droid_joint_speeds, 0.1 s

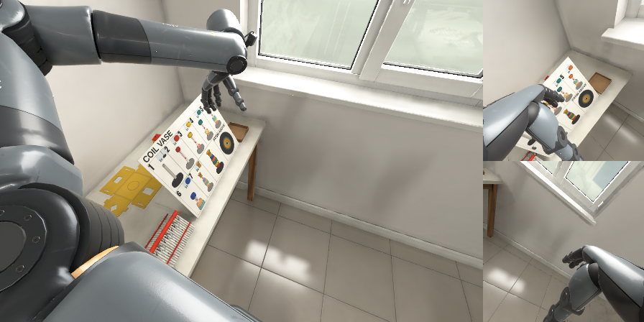R joints -43 55 28 144 51 -64 22, 376 -405 243, 0 0 -100, 100 0 0, 96, tips 17 -13 122, 29 106 123, 6 107 125, -18 107 121. L joints 100 85 -101 110 88 -81 126, 582 337 341, 5 -34 -94, -16 -93 33, 96, tips 17 13 122, 29 -106 123, 6 -107 125, -18 -107 121. Torso joints 735. Base. Head 29 49. Camera 119 37 707, 58 32 -75, 48 -88 0

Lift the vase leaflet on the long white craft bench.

[0.00, 0.00, 0.01, 0.00, 0.01, 0.00, 0.00, 0.00, 0.000, 0.000, 0.000, 0.000, 0.000, 0.000, 0.000, 0.000, 0.000, 0.000, 0.000, 0.000, 0.18, 0.15, -0.18, 0.02, 0.36, -0.14, 0.31, 0.00, 0.000, 0.000, 0.000, 0.000, 0.000, 0.000, 0.000, 0.000, 0.000, 0.000, 0.000, 0.000, -0.002, 0.000, 0.000, 0.00, 0.00, 0.00]
